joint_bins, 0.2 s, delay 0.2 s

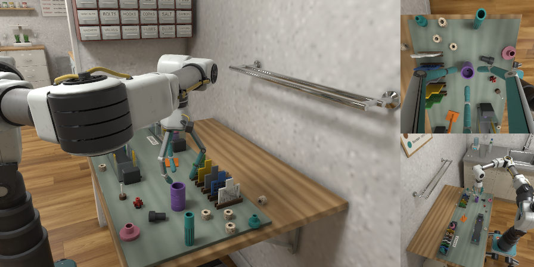R joints 113 67 -104 112 -84 89 74, 460 -280 906, 0 0 -100, -86 50 0, 59, tips 0 -36 199, 31 18 200, -31 18 200. Torso joints 269. Base. Camera 186 -972 1332, 41 83 -38, 90 -44 0

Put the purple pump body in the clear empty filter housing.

128 128 128 128 128 127 128 86 128 128 128 128 128 128 128 128 128 128 128 128 128
